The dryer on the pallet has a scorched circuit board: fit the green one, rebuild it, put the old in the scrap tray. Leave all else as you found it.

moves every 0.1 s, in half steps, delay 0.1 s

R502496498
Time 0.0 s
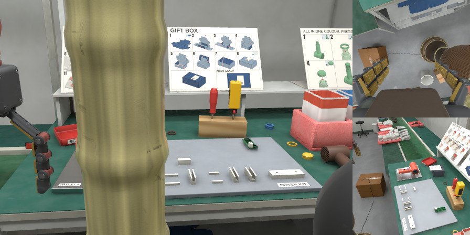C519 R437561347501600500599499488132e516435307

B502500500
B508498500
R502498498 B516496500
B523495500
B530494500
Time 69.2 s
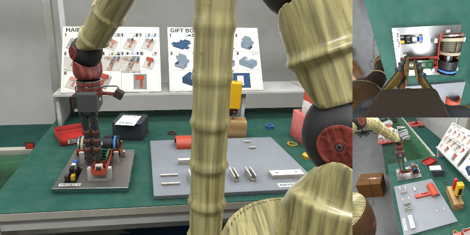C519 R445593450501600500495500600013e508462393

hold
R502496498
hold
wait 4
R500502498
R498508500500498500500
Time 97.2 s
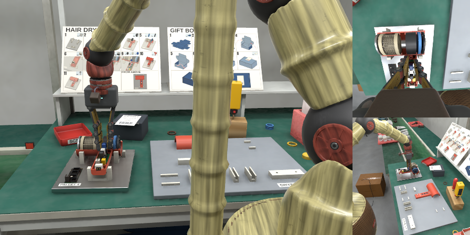C519 R448595469500600500600500506015e508470403

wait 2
R502500498500502500500
R502504498
R502508498
R501506496
hold
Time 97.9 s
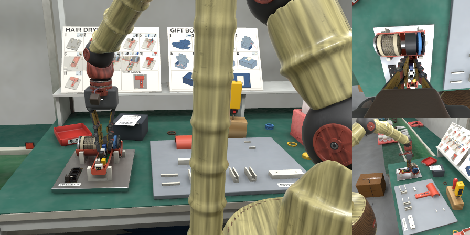C519 R448597470500600500600500505015e508470404

hold
hold
hold
R502496498500502500510
R502496498500502500508
hold
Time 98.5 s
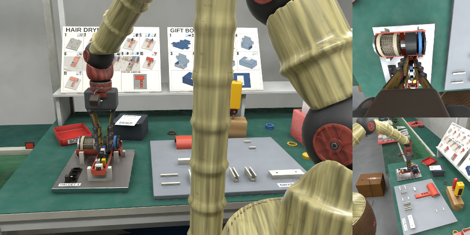C519 R447597470500600500600500504015e507471404

hold
hold
hold
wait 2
R503482496
R502464498
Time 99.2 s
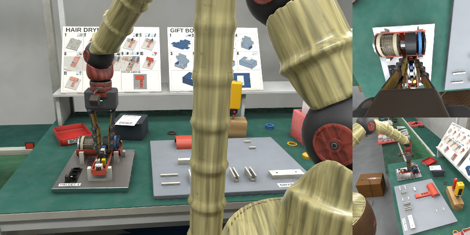C519 R447597470500600499600500504023e507471404

R506450499
R514446500500498500532
R529452506
R548462515
R574476521
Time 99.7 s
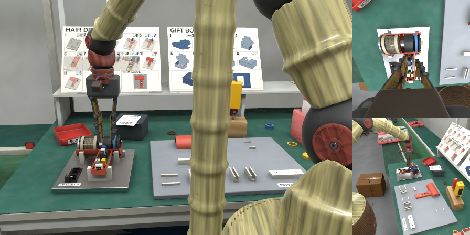C519 R449588470500600500600500505023e511465401

R593486526500498500500
R601494529
R603498531
R605504529500498498500
R603506531
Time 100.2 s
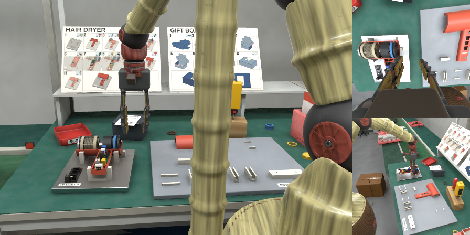C519 R474584478499600499600501506053e524459403

R603506529502498498500
R605506529502498498500
R605506529500496498500
R605508529
R601508531
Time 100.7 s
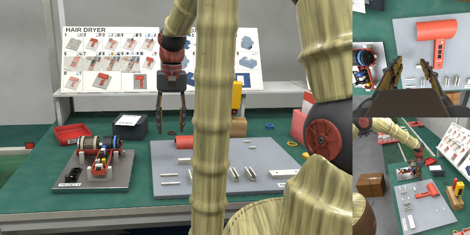C519 R502587486499600500600501509055e536458407

R595510528502498498500
R580514522
R564520515
R545530511
R529536506
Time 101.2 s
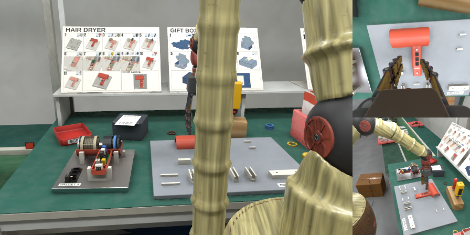C519 R524591494500600500599500510055e546459411

R516534502
R506526501
R503512496
hold
hold
